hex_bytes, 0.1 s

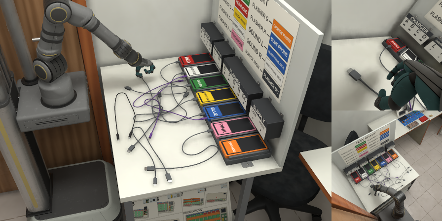R -107 912 1320, -6 99 12, 90 0 43, 16, tips 14 20 91, 14 59 91, 6 37 62. Base. Camera 1760, -1 65 76, 100 1 0

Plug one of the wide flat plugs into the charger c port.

7EE8067AA7FC7CC7E3CCA800800800800800800800800800800800800
